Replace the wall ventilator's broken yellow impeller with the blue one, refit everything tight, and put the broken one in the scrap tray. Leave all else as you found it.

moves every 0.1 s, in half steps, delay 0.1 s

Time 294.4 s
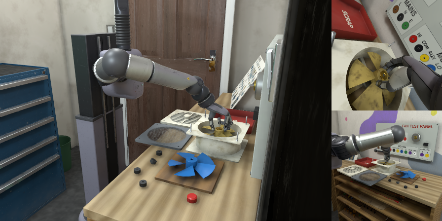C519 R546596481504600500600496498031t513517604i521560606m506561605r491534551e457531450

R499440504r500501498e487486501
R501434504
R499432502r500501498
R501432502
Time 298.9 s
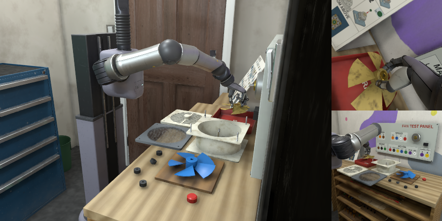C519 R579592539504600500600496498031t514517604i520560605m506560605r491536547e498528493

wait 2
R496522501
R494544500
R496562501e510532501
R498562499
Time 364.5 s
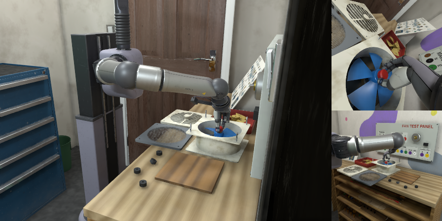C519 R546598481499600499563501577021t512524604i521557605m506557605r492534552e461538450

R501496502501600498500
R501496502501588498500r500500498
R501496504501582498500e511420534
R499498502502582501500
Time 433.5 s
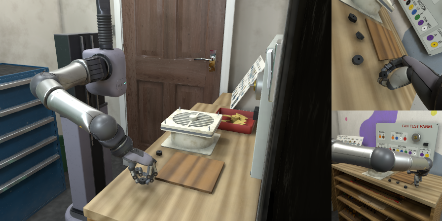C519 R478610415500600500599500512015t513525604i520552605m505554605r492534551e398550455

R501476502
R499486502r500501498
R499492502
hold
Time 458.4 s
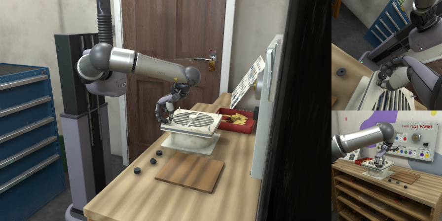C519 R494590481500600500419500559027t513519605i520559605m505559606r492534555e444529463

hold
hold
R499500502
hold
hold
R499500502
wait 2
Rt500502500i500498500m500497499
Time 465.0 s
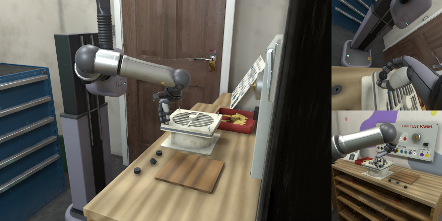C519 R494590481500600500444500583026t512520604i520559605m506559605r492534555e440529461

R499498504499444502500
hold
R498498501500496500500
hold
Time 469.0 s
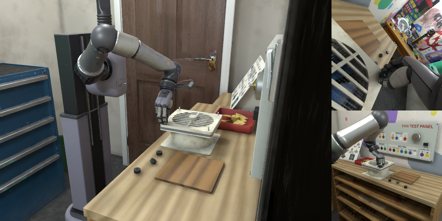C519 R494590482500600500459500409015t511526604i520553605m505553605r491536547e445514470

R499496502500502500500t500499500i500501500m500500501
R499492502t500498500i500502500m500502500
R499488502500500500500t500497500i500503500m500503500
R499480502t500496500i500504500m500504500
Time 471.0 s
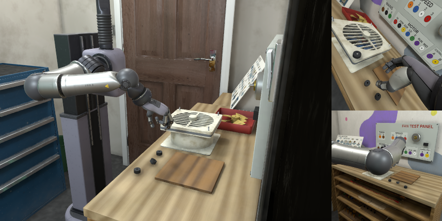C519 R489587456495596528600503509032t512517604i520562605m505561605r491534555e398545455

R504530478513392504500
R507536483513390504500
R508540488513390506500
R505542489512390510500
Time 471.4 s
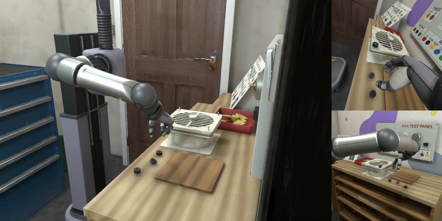C519 R488593452473593525572503569032t512517604i520562605m505561605r491534555e425535455

R503544490509392511500
R502544492507392512500
R500542492504392514500
R499536496501418511500
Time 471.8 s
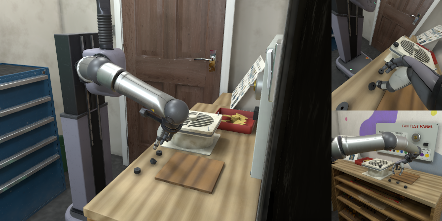C519 R488601449456590505513500599032t512517604i520562605m505561605r491534555e451543463

R497530497500454506500
R496522499
R496514499
hold
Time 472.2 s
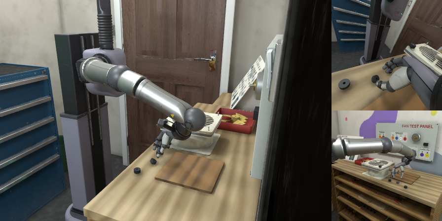C519 R488606448453588493484499599032t512517604i520562605m505561605r491534555e457547467

hold
hold
hold
hold
R494512500497500503500
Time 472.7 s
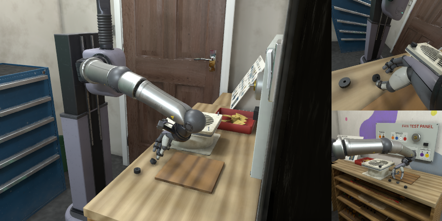C519 R488607448453588493484500599032t512517604i520562605m505561605r491534555e457548467

R490524499496500505500
R486528498
R486524498
R488518499499500502500
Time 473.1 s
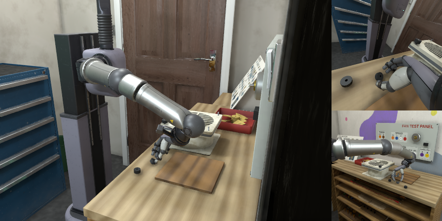C519 R486611447451587492484501599032t512517604i520562605m505561605r491534555e457550467

R492512500
R496504501
hold
R498500501
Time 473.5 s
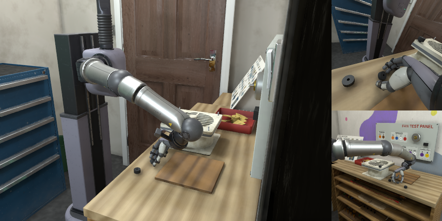C519 R485613447450586492484500599032t512517604i520562605m505561605r491534555e457551467

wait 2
R498502501498502499500t500508500i500493500m500492500
Rt500511500i500490500m500490500
Rt500508500i500492500m500492500
R499502502500500500500t501504499i499499500m500499500
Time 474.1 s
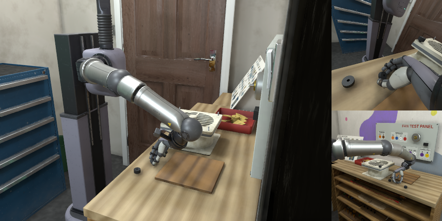C519 R485613447450586492485501599018t512524605i520554605m505555605r491534555e456550466

R500502500t501508497i499499499m500497498r500500498
Rt501513496i499497499m500495498
Rt501511497i499495499r500500498
R499500502m499493498r500500498
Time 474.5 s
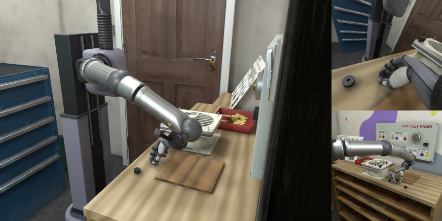C519 R485613447450586492485500599016t513527603i520555605m506555604r491534553e457551467

R499498502i499494498r500500498
R499496502t500510497r500500498
R499490502i500494498r500500498
R499480502t500507498i500497499m500496499r500500498
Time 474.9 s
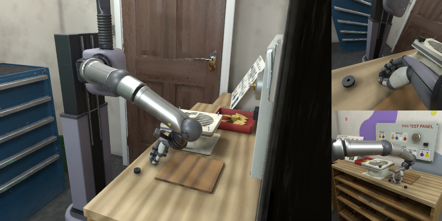C519 R485613447450586492485501599015t513526604i519554604m505554604r491534551e456550466

R499470502r500501498
R499466502r500501498
R499468502r500501498
R499476502
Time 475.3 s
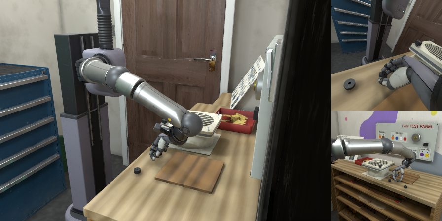C519 R485608447450586492485501599016t512526604i520554604m505554605r491535548e455547466

R499484502
Rr500501499
hold
hold
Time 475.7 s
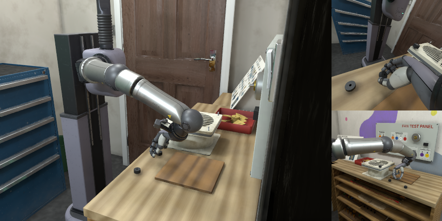C519 R485606447450586492485501599016t512526604i520554604m505554605r491536547e455546466

R507454510502504494500
R517410519501508488500e466448486
R525382528501512482500
R530384533502514480500
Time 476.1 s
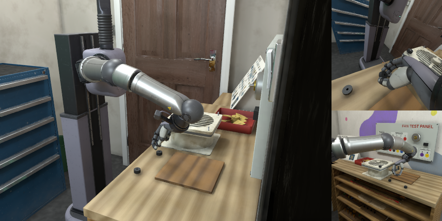C519 R488594449455589494489501599016t512526604i520554604m505554605r491536547e451538464

R542404543501514482500
R555426555503514482500
R571452567501514482500
R582472577501514482500
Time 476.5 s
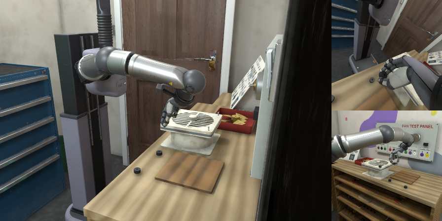C519 R497580458466594498498501600016t512526604i520554604m505554605r491536547e449530465

R590488585501514482500
R594496588501514482500
R596498589499516481500
R596498589499516481500t500509498i499496499m500494498
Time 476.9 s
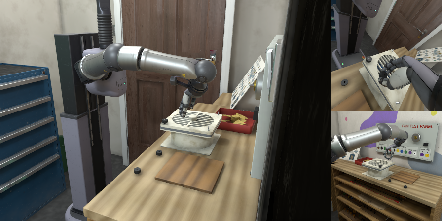C519 R515579473477597501507501600016t512526604i520554604m505554605r491536547e456529470

R596498589500514479500t500510497i499495499
R595498591498514479500t500511497
R595498591497514481500i500495499m500494498
R595500591497514481500t500512497m500493498
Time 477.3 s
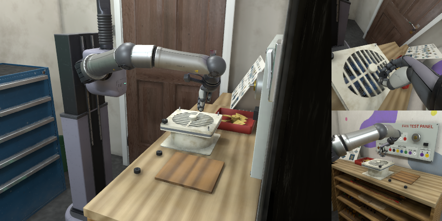C519 R532578489489599501516501599015t512526604i520554605m505554605r491536547e465529478

R595504591497514481500i500495499
R589506585497514481500
R561514558497510487500
R529518529
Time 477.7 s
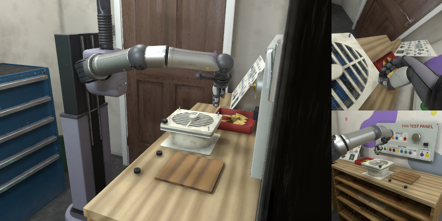C519 R548580503499600500524500597015t511526604i520553605m505554605r491536547e473532488

R506516508t502510497i499496499
R498510499t502507498i499497499m500495498
hold
Rt501508498
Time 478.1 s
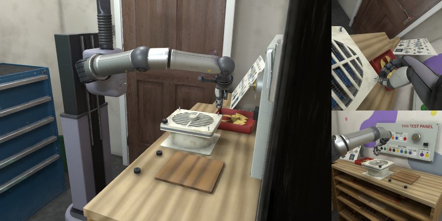C519 R550583504500600500524500597016t512525604i520553605m505554605r491536547e474534489

hold
hold
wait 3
Re500510494
Re499516489
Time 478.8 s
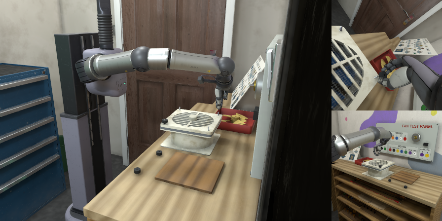C519 R549582504500600500524500597016t512525604i520553605m505554605r491536547e474534488

Re497524487
Re497526487
Re499526489
Re498524491
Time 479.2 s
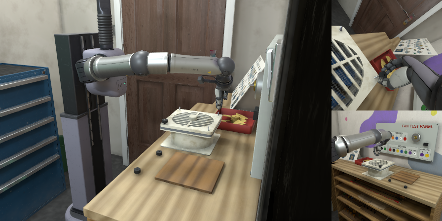C519 R549583504500600500524500597016t512525604i520553605m505554605r491536547e473538486

Re500530492
Re500530494
hold
hold
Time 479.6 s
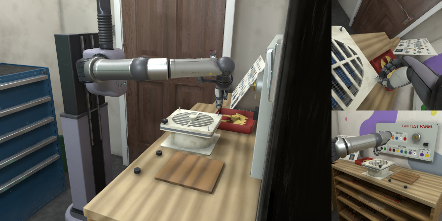C519 R549583504500600500524500597016t512525604i520553605m505554605r491536547e473543485

hold
hold
R501504504
R500510506
R500512506
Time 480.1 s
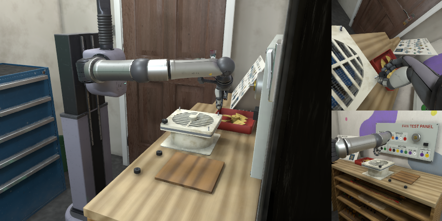C519 R550583504500600500524500597016t512525604i520553605m505554605r491536547e474543485

R499510504
R498508501
R498506501
R499506502e499514498
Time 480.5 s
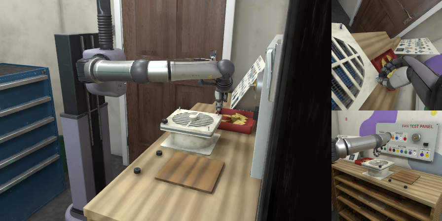C519 R550585504500600500524500597016t512525604i520553605m505554605r491536547e473544485

R499506502e498510499
R499508502e498510499
R498508501
hold
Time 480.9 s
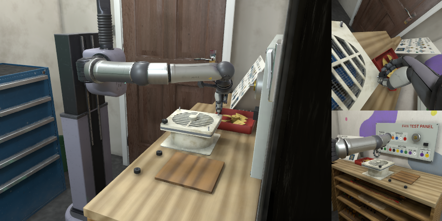C519 R550587504500600500524500597016t512525604i520553605m505554605r491536547e473546485

hold
hold
R499502504
R499504504501502498500
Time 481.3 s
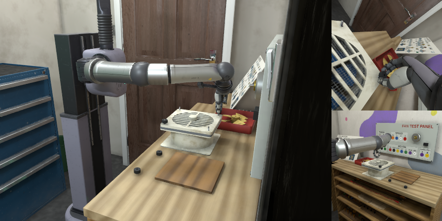C519 R550587504500600500524500597016t512525604i520553605m505554605r491536547e473546485

R499506502
R499508502500502500500
R499508502500502500500
R499508502500510500500
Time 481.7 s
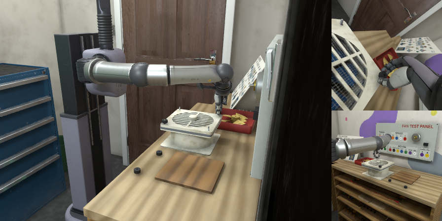C519 R549589504500600500526500597016t512525604i520553605m505553605r491536547e473547484

R499506502500542500500t501510497
R499502502498580499500t501509497
R499500502500608500500t501511497
R499500504501618498500t501512497i499496499m500495499e440448446
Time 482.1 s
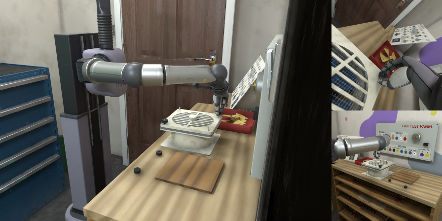C519 R549589504500600499561501579015t512525604i520553605m505553604r491536547e464544474

R499500504502614499500t501513496i499495499m500495498
R499500504502606499500m500494498
R501500504502604499500e493428517
R501500504502604499500
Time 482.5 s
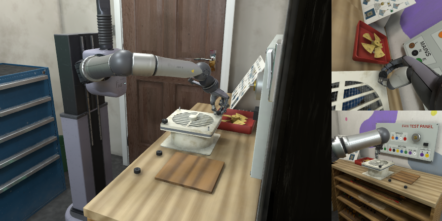C519 R549589504500600499597501523015t511526604i520553605m505553605r491536547e459531472

R501500502502612499500
R501500502501618498500e537454562
R501500502500624500500
R502500501500628500500
